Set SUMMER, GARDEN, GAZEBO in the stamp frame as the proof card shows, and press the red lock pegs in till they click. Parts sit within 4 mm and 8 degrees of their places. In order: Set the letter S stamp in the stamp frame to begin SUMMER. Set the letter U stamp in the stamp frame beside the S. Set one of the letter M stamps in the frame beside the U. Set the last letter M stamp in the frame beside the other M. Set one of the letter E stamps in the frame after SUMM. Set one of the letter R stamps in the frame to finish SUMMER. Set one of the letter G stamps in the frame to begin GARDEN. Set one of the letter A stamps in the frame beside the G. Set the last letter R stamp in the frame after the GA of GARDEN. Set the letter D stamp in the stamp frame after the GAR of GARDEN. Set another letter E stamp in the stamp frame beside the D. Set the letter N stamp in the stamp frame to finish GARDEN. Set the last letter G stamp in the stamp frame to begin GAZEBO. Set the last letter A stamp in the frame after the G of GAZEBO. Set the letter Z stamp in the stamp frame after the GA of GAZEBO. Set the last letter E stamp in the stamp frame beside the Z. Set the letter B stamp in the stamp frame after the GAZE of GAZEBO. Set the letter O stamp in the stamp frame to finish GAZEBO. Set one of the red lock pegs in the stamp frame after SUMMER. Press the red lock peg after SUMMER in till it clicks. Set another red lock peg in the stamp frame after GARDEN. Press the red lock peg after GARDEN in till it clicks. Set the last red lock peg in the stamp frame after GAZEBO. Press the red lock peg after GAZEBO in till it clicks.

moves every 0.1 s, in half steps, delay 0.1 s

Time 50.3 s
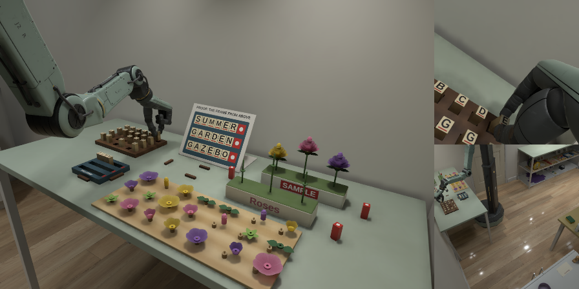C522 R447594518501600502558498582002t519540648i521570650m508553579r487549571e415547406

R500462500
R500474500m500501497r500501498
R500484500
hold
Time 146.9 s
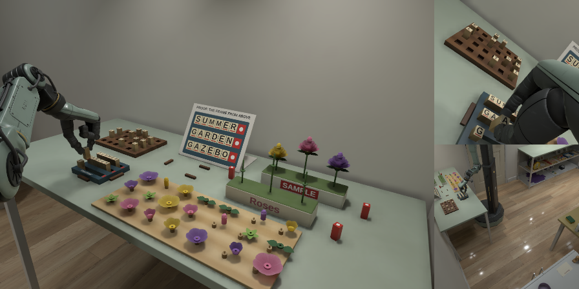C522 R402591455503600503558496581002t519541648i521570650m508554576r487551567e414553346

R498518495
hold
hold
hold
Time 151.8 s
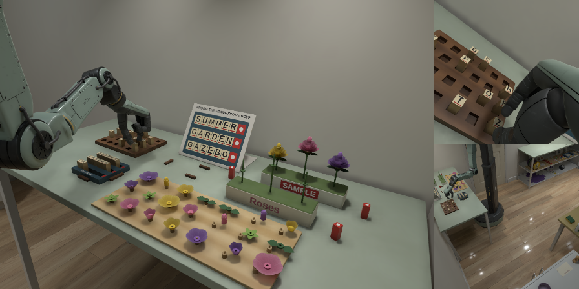C522 R431595493502600502557497582009t519536649i521576650m508552589r487549580e408555380

R500520500
R500514500
hold
hold
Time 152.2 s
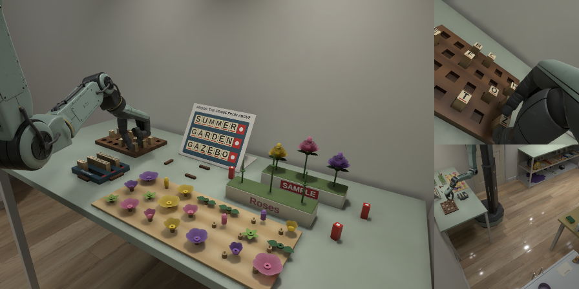C522 R430599493502600502557497582009t519536649i521576650m508552589r487549580e408555380

hold
Rt500503500i500497500
Rt500505500i500495500
hold
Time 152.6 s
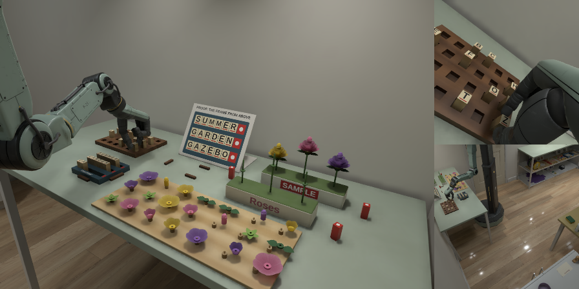C522 R430599493502600502557497582007t519538649i521575650m508552589r487549580e408555380

Rt500504500i500495500
Ri500497499
R500500500499502502500t501508497i501492497m500500498r500500497
Rt501513495i502487495m500500496r500500496
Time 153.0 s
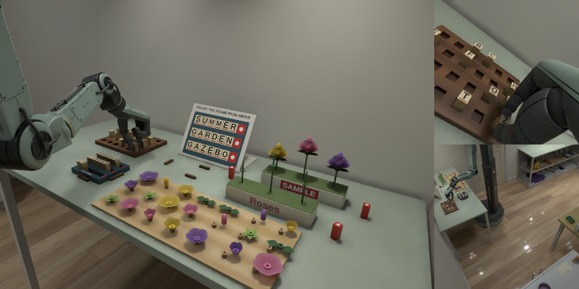C522 R430599493502600502558497582002t519540649i521571650m508553589r487549579e408555380

R500500500500500500500t501514495i502486495
R500498500m500500496r500500497
R500492500t502513496m500500496r500500497
R500484500m500500496r500500497
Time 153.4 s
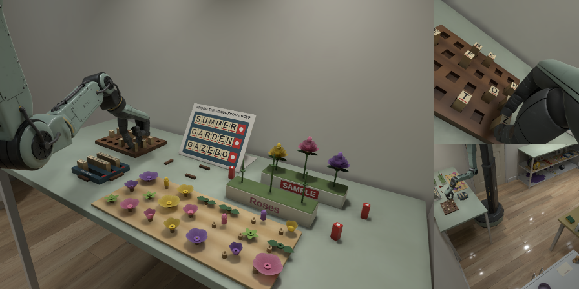C522 R430598493502600502558497582001t519541648i521571650m508553584r487549574e408555380

R500478500m500500496r500501497
R500472500i502487496m500500496r500501497
R500462500
R500462500m500500497r500501497
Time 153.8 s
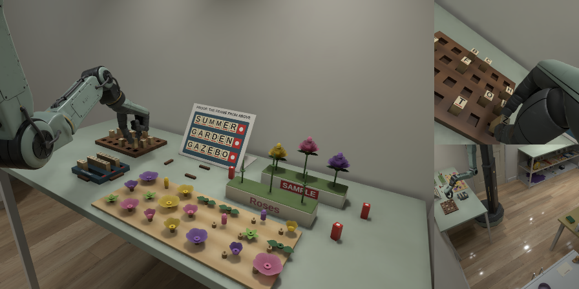C522 R430593493502600502558497582002t519541648i521571650m508553579r487550571e408555380

R500472500
R500486500m500501498r500501498
R500494500
hold
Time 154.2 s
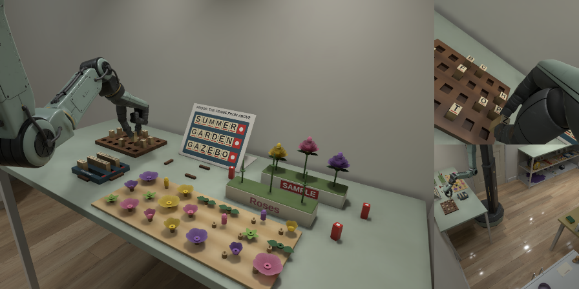C522 R430588493502600502558497582002t519541648i521571650m508554576r487551568e408554382

Rr500501499
hold
R496496494
R489486482503504499500
R479480464505504498500
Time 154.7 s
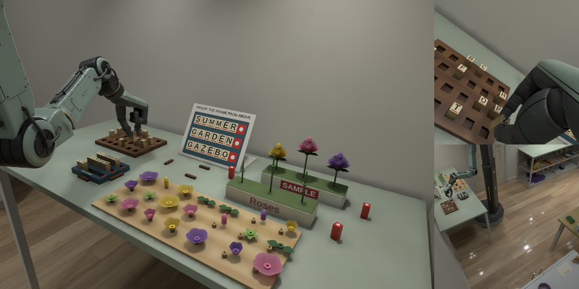C522 R430587492502600502558497581002t519541648i521571650m508554576r487552567e408554382

R469480448503502497500
R459486432501502498500
R452492418
R449496410
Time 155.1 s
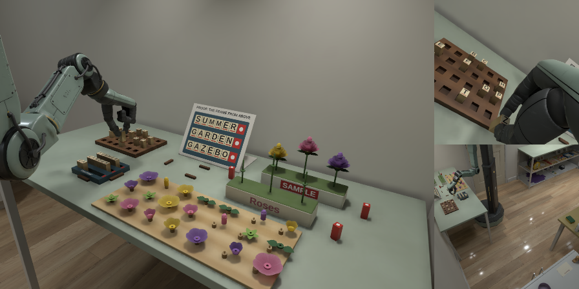C522 R421583477504600505560494580002t519541648i521571650m508554576r487552567e406556366

R446500407499498502500
R448508412499496502500
R456520423497496503500
R464530439495496502500
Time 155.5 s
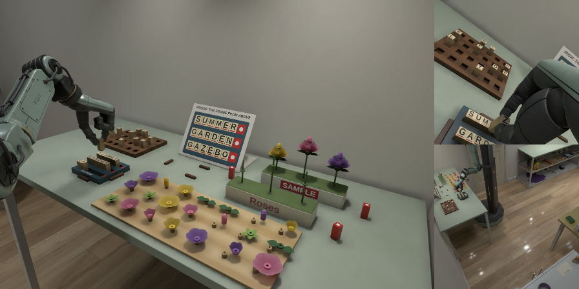C522 R410584458503600505558494581002t519541648i521571650m508554576r487552567e410554347

R473540459495496502500
R480542476
R488536488497500503500
R494526495
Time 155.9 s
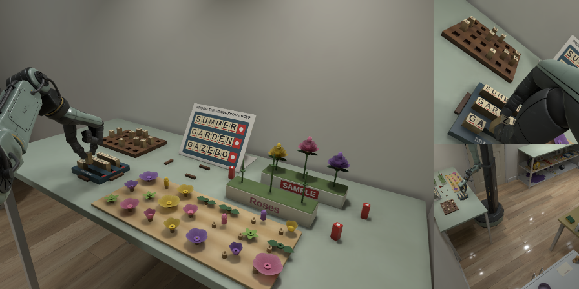C522 R406592452502600503557496582002t519541648i521571650m508554576r487552567e413552342

hold
R498502499
hold
hold
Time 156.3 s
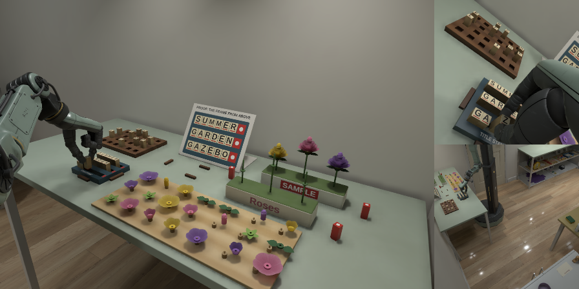C522 R405594451501600502557498582002t519541648i521571650m508554576r487552567e414552341

R499500502502502501500
R496504505502504501500
R493506506502504501500
R494506504
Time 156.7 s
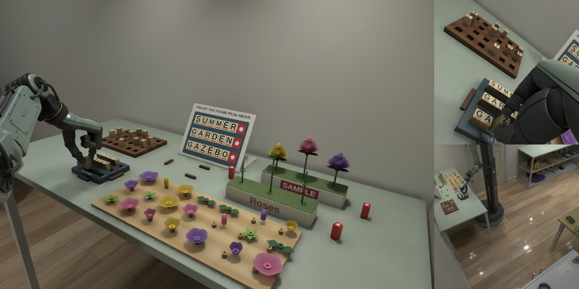C522 R404595452501600503559497581002t519541648i521571650m508554576r487552567e414552342

R497510501500502500500
R500512500
R500512500
R500510500
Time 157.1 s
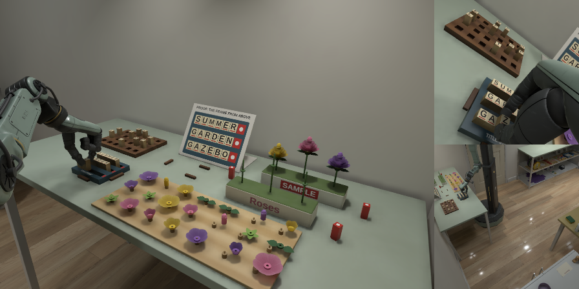C522 R404597452501600503560497580002t519541648i521571650m508554576r487552567e414552342

R500510500
R500512500t503513496
R500512500
R500510500
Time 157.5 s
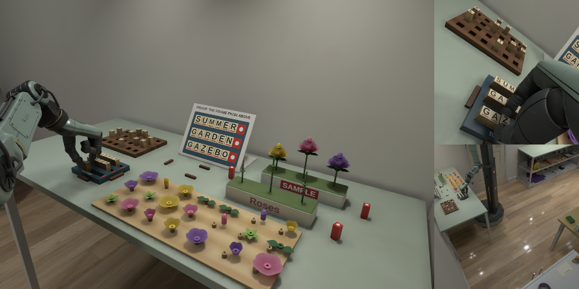C522 R404600452501600503560497580002t520541648i521571650m508554576r487552567e414552342

hold
hold
hold
R499502497t501507498i501493498
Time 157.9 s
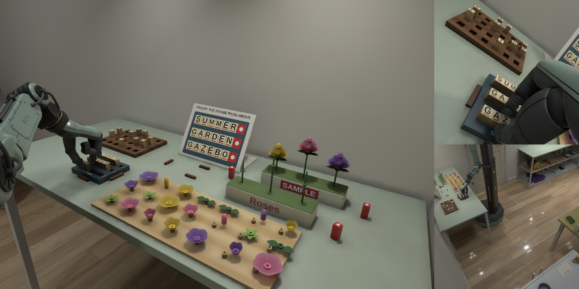C522 R404600452501600503560497580002t520541648i521571650m508554576r487552567e414552342

Rt500501500i500499500
R499502497t500499500i500501500
R499500497t500499500
Rt500499500i500500499
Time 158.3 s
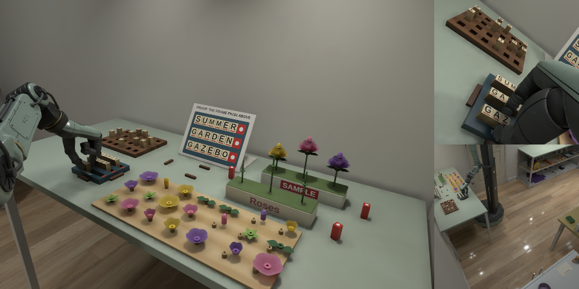C522 R403600452501600503560497580005t519540648i521573650m508554576r487552567e415552342

R500496500t500499500i500501500
R500490500t500498500i499502500
R500482500
R500474500i500501500m500500501r500500501
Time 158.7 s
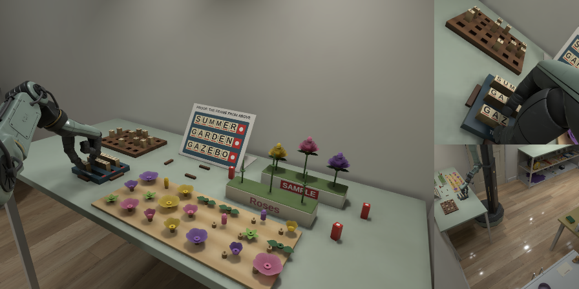C522 R403599452501600503560497580007t519538648i521574650m508554576r487552567e414552342

R500470504i500501500m500501504r500498505
R500468524t500499500i500501500m500500506r500497508
R501470551500502500500m500496507r500497508
R500476581503504499500m499498507r500499506
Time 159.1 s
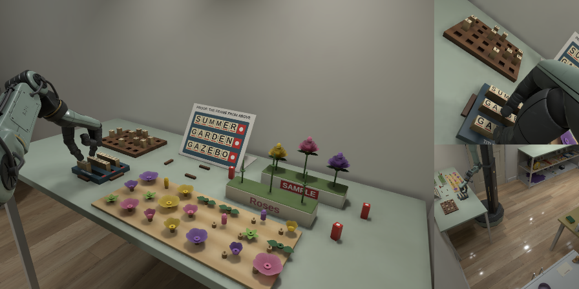C522 R403592455501600503560497580008t519537648i521576650m508554581r487549574e413553344

R499484601m499500506r500500504
R500488615504502500500m500502504
R501492622505500498500m500500503
R502494624m500500502r500500501
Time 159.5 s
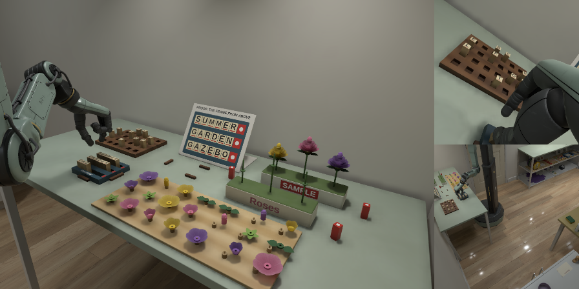C522 R404589482502600505561495579008t519537648i521576650m508552589r487549579e406556371

R502496624503500499500
R501496626504498500500
R501498622
R502500615502498501500
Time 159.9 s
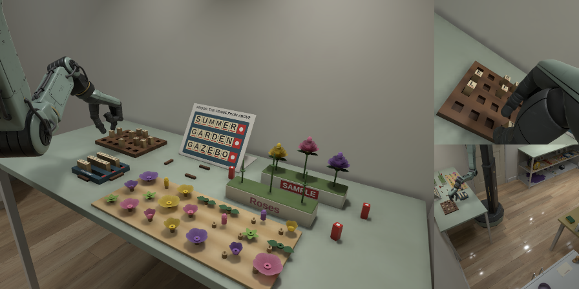C522 R404588509502600506561494579008t519537648i521576650m508552590r487548580e402551396

R502504605502496501500
R503510589500496500500
R500514571497496501500
R500518548497498501500
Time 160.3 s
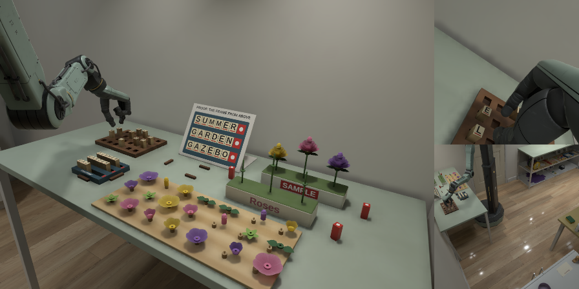C522 R404590528501600505559495581008t519537648i521576650m508552590r487548580e401545411

R500518529496498498500
R499512513
R499504502500500500500
hold
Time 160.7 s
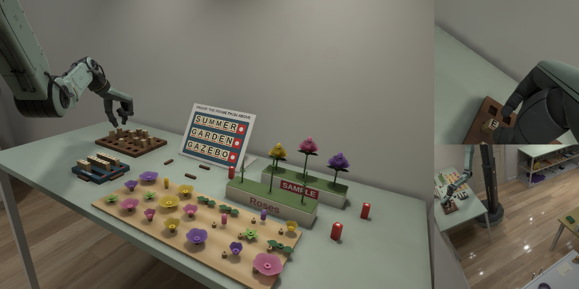C522 R404592533502600502558497582008t519537648i521576650m508552590r487548580e400541419

hold
R497510501
R494520504500498500500
R494524504
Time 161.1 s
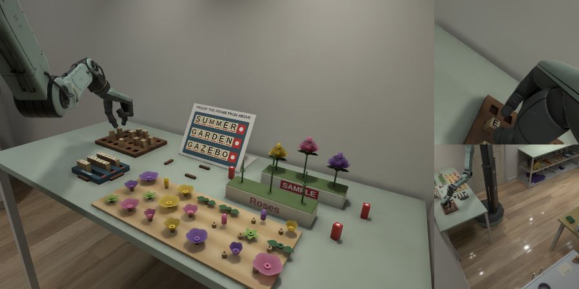C522 R404594533502600502558497582008t519537648i521576650m508552590r487548580e400541419

R497522503
R497518501
R500512500
R500506500
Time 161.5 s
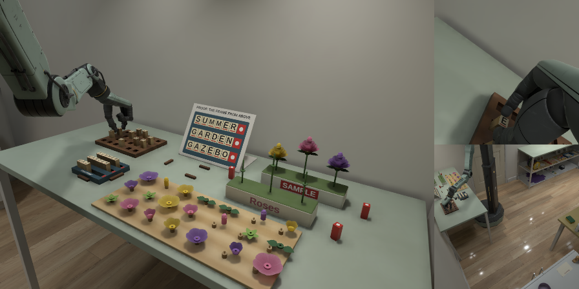C522 R403598534502600502557497582008t519537648i521576650m508552590r487548580e400540420

R500502500
hold
hold
Rt500502500i500497500
Rt500504500i500495500
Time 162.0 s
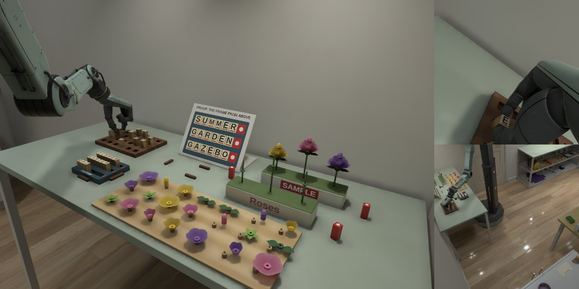C522 R403599534502600502557497582008t519537648i521575650m508552590r487548580e400540420

hold
Rt500503500i501495500
Rt500501500i500497499
Rt501507498i501492497m500500497r500500498
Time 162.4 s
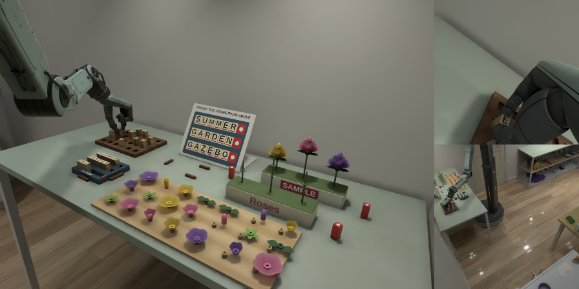C522 R403599534502600502557497582004t519539649i521572651m508552590r487548580e400540420

Rt501513496i502487495m500499496r500500496
Rt502514496m500500496
R500498500i502487496m500500496r500500496
R500492500t502514496m500500496r500500497
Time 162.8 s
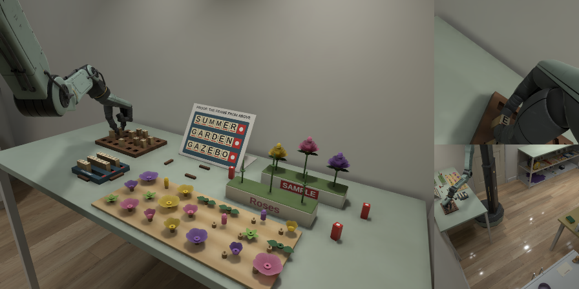C522 R403599534502600502557497582002t519540648i521570650m508552585r487549575e400540420

R500484500m500500496r500500497
R501478498m500500496r500501497
R501472498
R500462500m500500496r500501497
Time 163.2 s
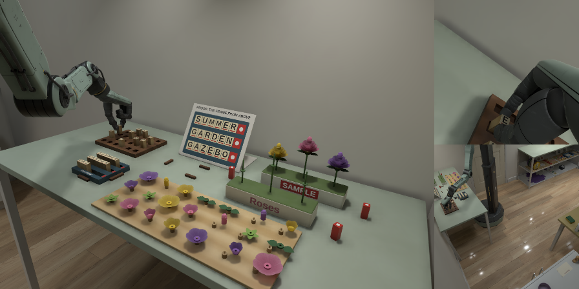C522 R403594534502600502557497582002t519541648i521570650m508553580r487549571e400540420

R500462500
R500472500m500501497r500501497
R500484500
hold
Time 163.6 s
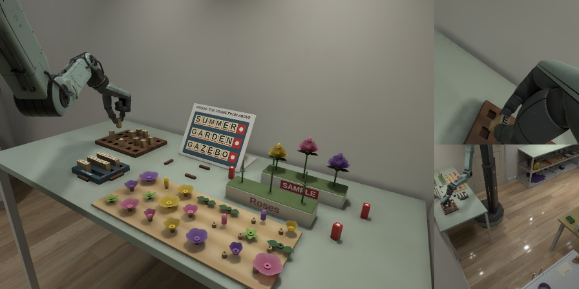C522 R403588534502600502557497582002t519541648i521570650m508553577r487550568e400540420

hold
hold
R500490485504500500500
R503480466509500500500
R505478441509500500500
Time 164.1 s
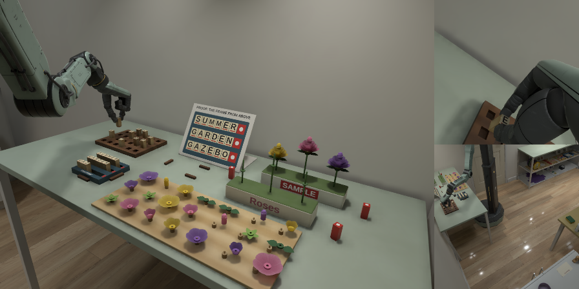C522 R403587532502600504557496582002t519541648i521570650m508554576r487551568e400543416

R507482419507502499500
R508488398
R507494384501502498500
R508498378
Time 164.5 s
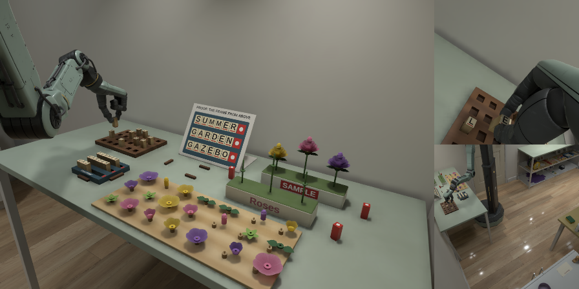C522 R405583516502600509558491581002t519541648i521570650m508554576r487551568e401549401

R509500376496502498500
R511502377
R510504379
R509506376495500497500
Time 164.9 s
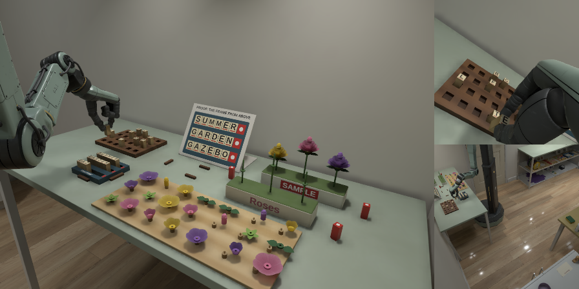C522 R407582490504600509559490580002t519541648i521570650m508554576r487551568e405555377

R508510378494500499500
R507516389493500501500
R506522401493498501500
R502530419493498501500
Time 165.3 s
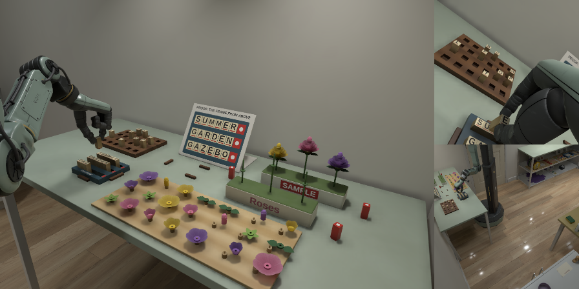C522 R409585461504600506558493581002t519541648i521570650m508554576r487551568e411554347

R499538440495498502500
R496538465497498503500
R496534485496500505500
R498520495
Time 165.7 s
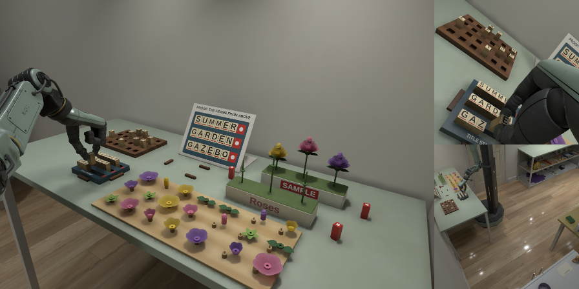C522 R409592449502600503557496582002t519541648i521570650m508554576r487551568e413551338

hold
R500500500
hold
hold
R497502503499502502500
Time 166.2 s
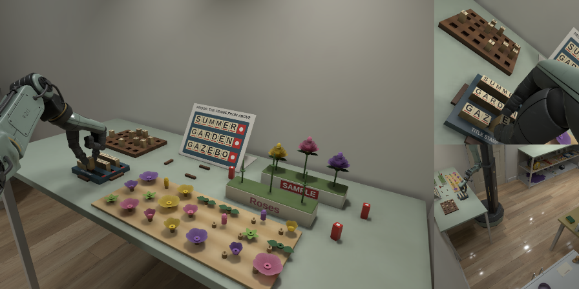C522 R408594449501600502558498582002t519541648i521570650m508554576r487551568e413551338

R493506506499504502500
R493508506499506502500
R497510501499504502500
R500510500
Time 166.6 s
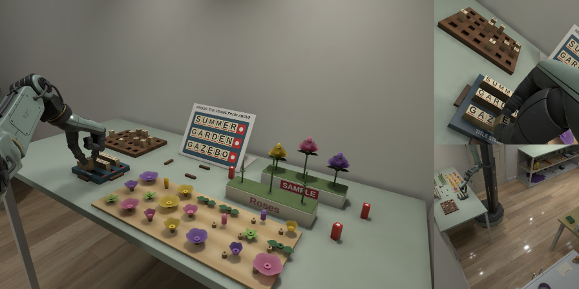C522 R407595450500600501560499580002t519541648i521570650m508554576r487551568e413552340

R500510500
R500510500
R500512500
R500512500
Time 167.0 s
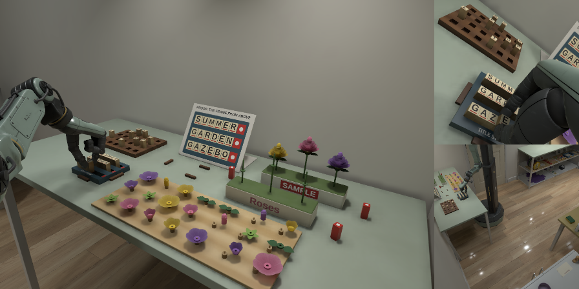C522 R407598450500600501560499580002t519541648i521570650m508554576r487551568e413552340

R500512500
R500510500
R500508500
hold
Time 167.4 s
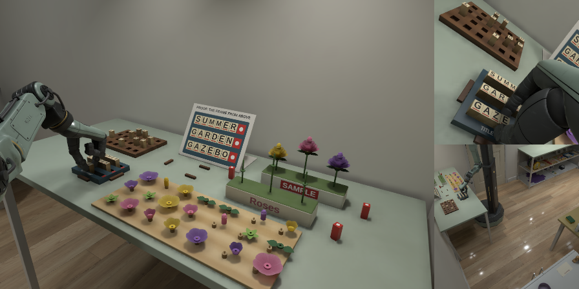C522 R407600450500600501560499580002t519541648i521570650m508554576r487551568e413552339

hold
Rt502511497i501491497r500501500
R499502497t501504499i501497499
R497500497t500499500i500501500r500499500
Rr500499500
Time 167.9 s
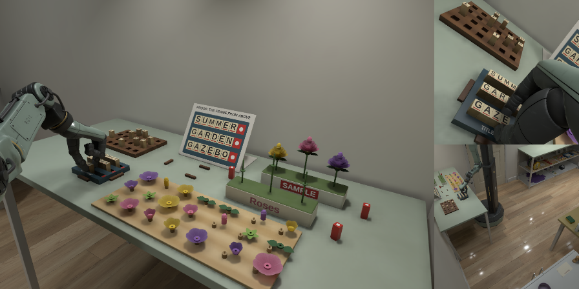C522 R407600450500600501560499580003t519540648i521572650m508554576r487551568e413552339

R499498497t500499500
R501496498t500499500i500500499
R500490500t500497500i499502500
R500482500i499502500
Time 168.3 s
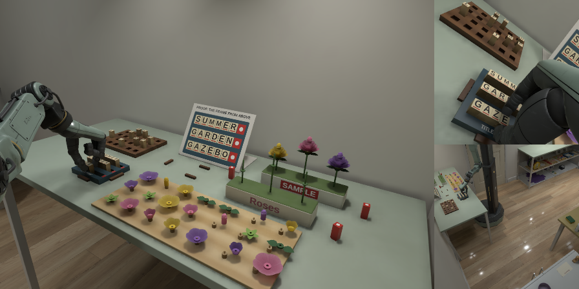C522 R407599450500600501560499580006t519538648i521574650m508554576r487550568e413552339

R500476500
R500470504i500501500m500498503r500499504
R503468521i500501500m500500505r500499506
R508472544500502500500m500500505r500499507
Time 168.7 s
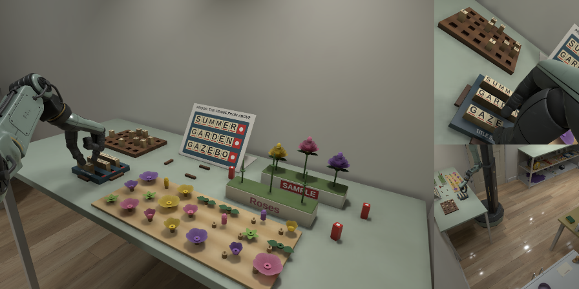C522 R407594450500600501560499580008t519537648i521575650m508552578r487550570e413552340

R515478568502502501500m500500509r500499507
R517484587503502499500r500499505
R520488600503502497500m500500506r500500504
R523490608506502496500r500500502
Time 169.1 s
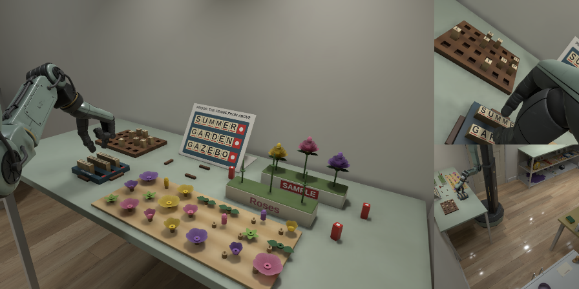C522 R410590466500600503561498579008t519536648i521576650m508552587r487548578e409555353

R524494610
R524496610503502497500
R525496608
R527496609505500498500
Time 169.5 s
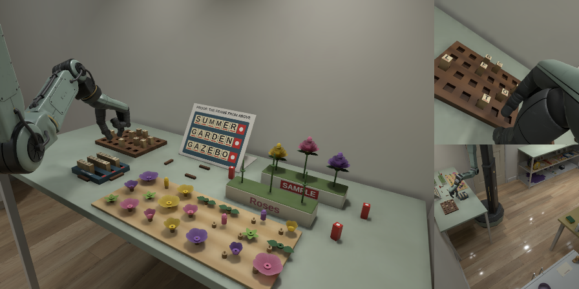C522 R416589491501600505562496578009t519536648i521576650m508552589r487548580e406555376

R525498608504498500500
R524500606503496499500
R523502599
R519506588503498499500
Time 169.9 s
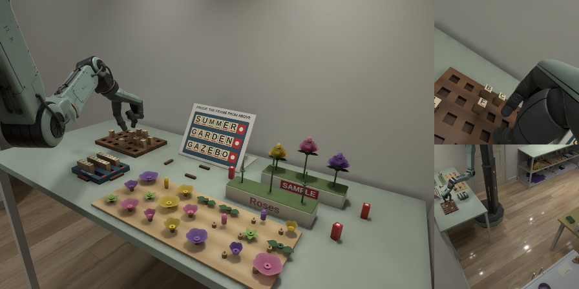C522 R421588514502600506561495579009t519536648i521576650m508552589r487548580e406551398

R517510574500496500500
R513514557
R510516540497498501500
R504518524496498500500
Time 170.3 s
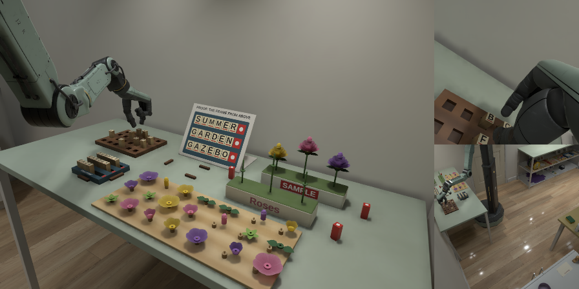C522 R425591530501600503559496580009t519536648i521576650m508552589r487548580e408543416

R501510512498498499500
hold
R500500500
R500500500500500500500
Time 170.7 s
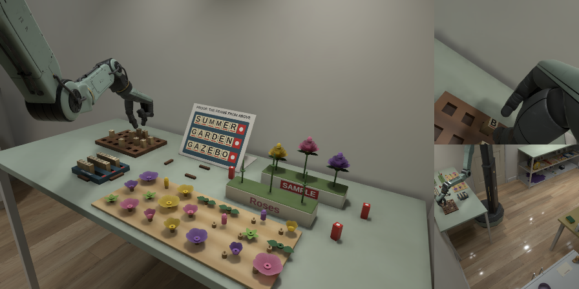C522 R425593532502600502559497581009t519536648i521576650m508552589r487548580e408542417

hold
R498502499
R495510502500498500500
R493516506
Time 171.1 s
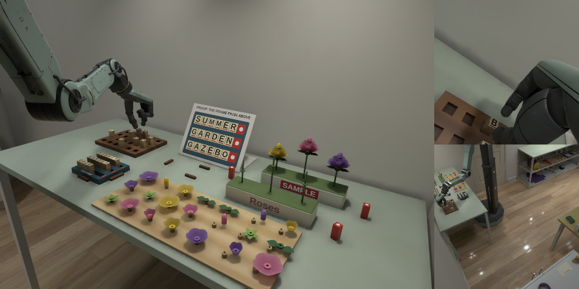C522 R425594532501600502558497581009t519536648i521576650m508552589r487548580e408542418

R493520506
R495522502
R497520501
R500514500
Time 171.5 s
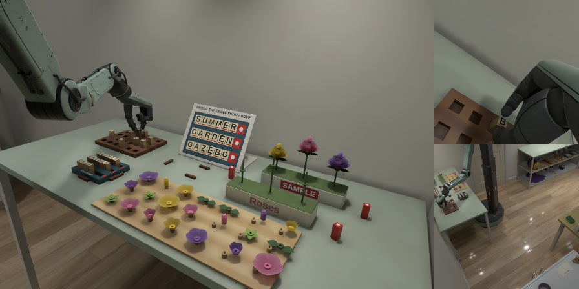C522 R424598533501600502558497581009t519536648i521576650m508552589r487548580e407541418

hold
hold
hold
hold
